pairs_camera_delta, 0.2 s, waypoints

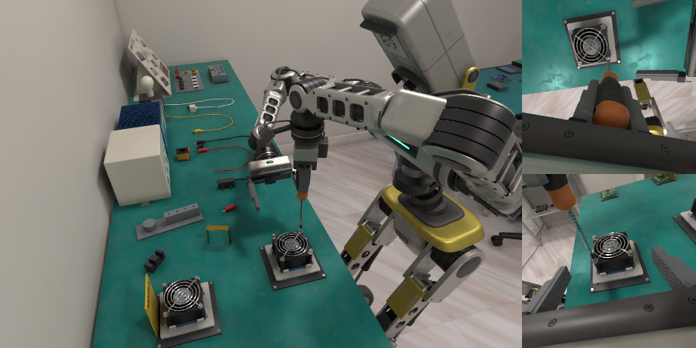R 48 69 863, 24 83 -50, -97 18 -18, 110. L 97 19 760, 3 81 59, 13 -59 80, 29. Base. Camera 694, -3 -80 -59

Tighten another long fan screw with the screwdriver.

R: position x=+0 y=+0 z=+0 rotation rx=-0.4 ry=+0.1 rz=-0.1 | L: position x=-2 y=-1 z=+0 rotation rx=-1.6 ry=-41.2 rz=-30.3 grip=-29 | base forward=-1 left=+0 turn_left=+0.0
